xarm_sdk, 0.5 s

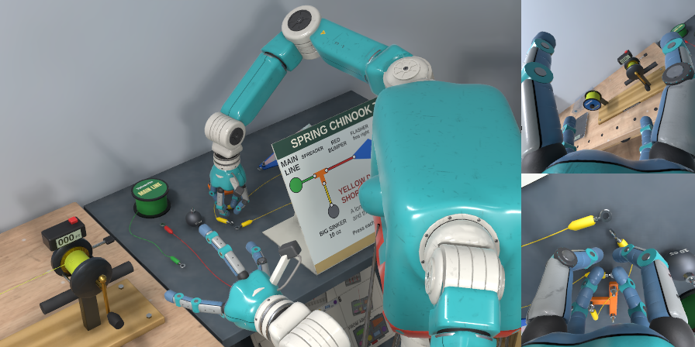R 427 -358 30, 0 -1 -100, 91 -42 0, 19, tips 0 -17 123, 16 0 123, 0 16 123, -16 0 123. L 394 322 431, 66 -75 -7, -74 -67 5, 126, tips 0 73 123, 73 0 123, 0 -73 123, -73 0 123. Base. Camera 278 1261 1258, 4 -82 -57, -100 -3 -3
right.set_servo_cartesian([427.4, -357.7, 30.3, -180.0, 0.3, 65.2])
right.set_gripper_position(128)
right.move_thumb(0.0, -16.6, 123.1)
right.move_index(15.9, 0.0, 122.7)
right.move_middle(0.0, 15.9, 122.9)
right.move_ring(-16.2, 0.0, 123.1)
left.set_servo_cartesian([393.7, 322.2, 431.0, 147.2, -85.1, -15.5])
left.set_gripper_position(850)
left.move_thumb(0.0, 72.7, 123.1)
left.move_index(72.8, 0.0, 123.1)
left.move_middle(0.0, -72.8, 123.1)
left.move_ring(-72.8, 0.0, 123.1)
base.move(0.0, 0.0, 0.0)

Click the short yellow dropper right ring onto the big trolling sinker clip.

right.set_servo_cartesian([433.4, -352.7, 37.6, -180.0, 0.3, 84.1])
right.set_gripper_position(176)
right.move_thumb(0.0, -20.0, 123.1)
right.move_index(19.6, 0.0, 122.9)
right.move_middle(0.0, 19.6, 123.0)
right.move_ring(-20.4, 0.0, 123.2)
left.set_servo_cartesian([393.9, 322.2, 431.0, 147.2, -85.1, -15.5])
base.move(0.2, 0.0, 0.0)
